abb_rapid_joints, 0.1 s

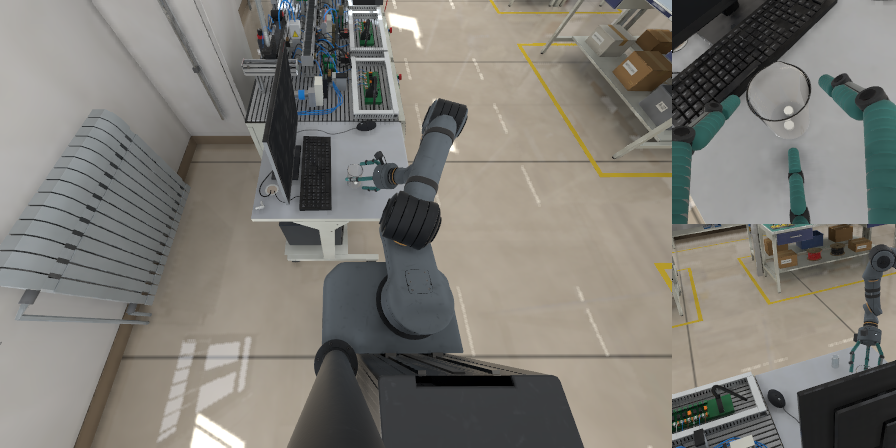R joints -4 28 77 109 92 60 -52, 631 68 61, 47 61 -64, 88 -28 38, 110. Torso joints 855. Camera 1 168 887, 43 0 -90, 0 -100 0
MoveAbsJ [-3.9,27.7,76.5,108.8,92.0,60.3,-52.4], vmax, fine, tool0;
g_MoveTo 110.0;
Set_torso [855.3];

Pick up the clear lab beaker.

g_MoveTo 76.0;
